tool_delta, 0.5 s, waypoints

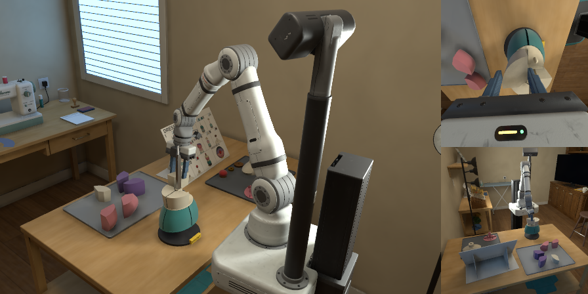R -138 731 1325, -10 99 -13, 82 0 -57, 48. Base. Camera 977, 2 42 91, 100 -4 0

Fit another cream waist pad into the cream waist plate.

R495508509500500501494 B500500500
